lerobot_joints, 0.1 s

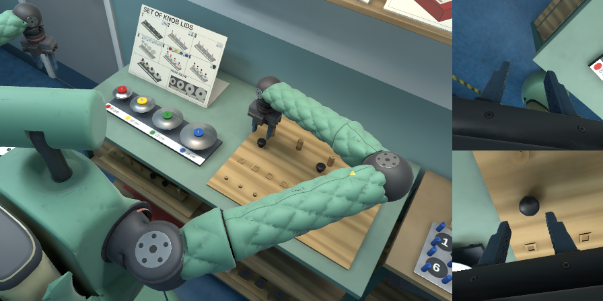R joints 104 41 -111 110 96 -76 67, 726 -136 88, 0 0 -100, 0 -100 0, 49. L joints 103 106 -92 123 93 -101 46, 450 665 181, 0 0 -100, 48 -88 0, 48. Torso joints 596. Base. Camera -149 -531 1124, 54 34 -77, 57 -82 4
{"right_j1.pos": 104.3, "right_j2.pos": 40.7, "right_j3.pos": -110.8, "right_j4.pos": 110.0, "right_j5.pos": 96.5, "right_j6.pos": -75.5, "right_j7.pos": 66.7, "right_grip.pos": 44, "left_j1.pos": 103.4, "left_j2.pos": 105.6, "left_j3.pos": -92.4, "left_j4.pos": 122.7, "left_j5.pos": 92.5, "left_j6.pos": -100.5, "left_j7.pos": 46.0, "left_grip.pos": 44, "t1.pos": 595.9, "forward.pos": 0.0, "left.pos": 0.0, "turn_left.pos": 0.0}

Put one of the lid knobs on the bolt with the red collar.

{"right_j1.pos": 103.2, "right_j2.pos": 40.8, "right_j3.pos": -111.2, "right_j4.pos": 109.8, "right_j5.pos": 95.2, "right_j6.pos": -74.8, "right_j7.pos": 66.7, "right_grip.pos": 44, "left_j1.pos": 103.4, "left_j2.pos": 105.6, "left_j3.pos": -92.4, "left_j4.pos": 122.7, "left_j5.pos": 92.5, "left_j6.pos": -100.5, "left_j7.pos": 46.0, "left_grip.pos": 44, "t1.pos": 596.0, "forward.pos": 0.0, "left.pos": 0.0, "turn_left.pos": 0.0}
